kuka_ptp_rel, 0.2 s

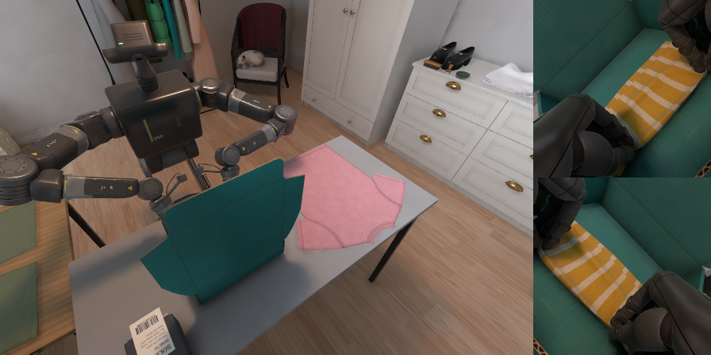R joints -64 142 55 122 44 -51 90, 481 -96 23, 2 6 -100, 96 28 4, 0, tips 15 39 126, 20 52 126, 4 50 125, -13 52 122, -29 53 110. L joints 84 38 -86 120 42 -72 70, 481 58 23, 2 -6 -100, -96 29 -4, 0, tips 15 -42 125, 21 -55 126, 3 -51 125, -13 -51 122, -28 -54 110. Torso joints 190. Base. Camera 1018 -145 782, -59 39 -71, 56 83 -1

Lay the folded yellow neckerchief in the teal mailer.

R: PTP_REL {A1 0.00, A2 0.05, A3 0.04, A4 0.21, A5 -0.09, A6 -0.19, A7 0.21}
R: GRIP(26.2)
R: SET_thumb({thumb_x -0.9, thumb_y -15.8, thumb_z -0.1})
R: SET_index({index_x 0.2, index_y 11.7, index_z -1.1})
R: SET_middle({middle_x -0.2, middle_y 9.7, middle_z -0.4})
R: SET_ring({ring_x 0.0, ring_y 9.2, ring_z -0.9})
R: SET_little({little_x 1.3, little_y 10.9, little_z -0.8})
L: PTP_REL {A1 0.02, A2 0.05, A3 0.06, A4 0.41, A5 -0.01, A6 -0.30, A7 0.21}
L: GRIP(26.6)
L: SET_thumb({thumb_x -0.7, thumb_y 16.7, thumb_z 1.4})
L: SET_index({index_x -0.4, index_y -10.8, index_z -1.1})
L: SET_middle({middle_x 1.1, middle_y -7.3, middle_z -0.1})
L: SET_ring({ring_x -1.2, ring_y -10.7, ring_z 1.2})
L: SET_little({little_x 0.9, little_y -6.6, little_z -1.0})
